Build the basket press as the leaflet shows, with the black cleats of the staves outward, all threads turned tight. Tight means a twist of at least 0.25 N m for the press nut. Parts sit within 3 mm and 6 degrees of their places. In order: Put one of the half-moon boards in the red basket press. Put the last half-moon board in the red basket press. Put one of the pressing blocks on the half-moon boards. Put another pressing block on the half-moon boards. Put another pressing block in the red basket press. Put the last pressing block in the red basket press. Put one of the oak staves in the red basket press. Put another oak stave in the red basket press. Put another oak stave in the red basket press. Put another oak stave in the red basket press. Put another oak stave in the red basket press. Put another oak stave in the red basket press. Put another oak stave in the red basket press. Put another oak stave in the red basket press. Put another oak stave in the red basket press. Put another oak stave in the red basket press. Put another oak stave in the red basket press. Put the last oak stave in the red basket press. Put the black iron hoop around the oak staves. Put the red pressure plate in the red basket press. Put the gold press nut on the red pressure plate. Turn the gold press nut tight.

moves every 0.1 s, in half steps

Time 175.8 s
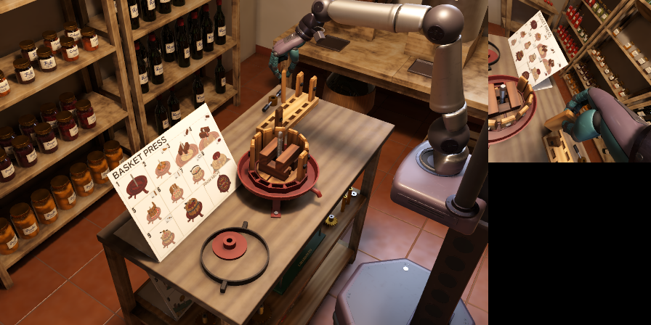C540 R534694594501600501400501495009t515536623i523561624m506560625r490542556l478542551e630630544

R441498355498468501500
R441498355498468501500
R439500356500470500500
R439502356500472500500
R442520361500474500500
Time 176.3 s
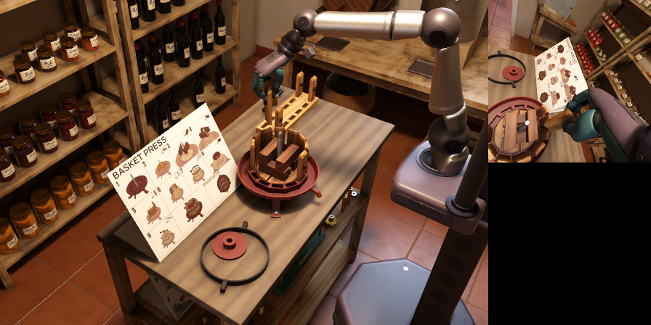C540 R519695560501600501405502470009t515536623i523561624m506560625r490542556l478542551e626631541

R447546373500476500500e453518478
R460580400498480501500e450520482
R476614440498486501500
R491630475498492501500
R500626496
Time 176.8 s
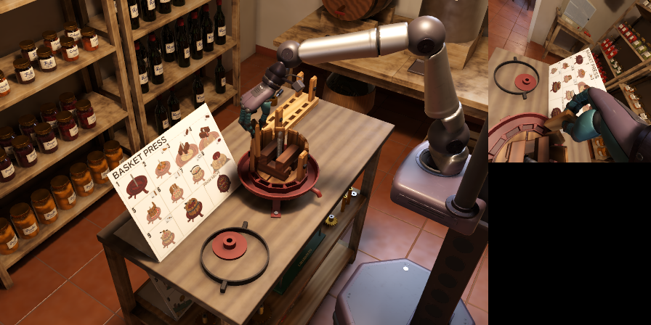C540 R511712541502600501409502458009t515536623i523561624m506560625r490542556l478542551e617635538

R504604502
R506578501
R504548500
R503524501
hold
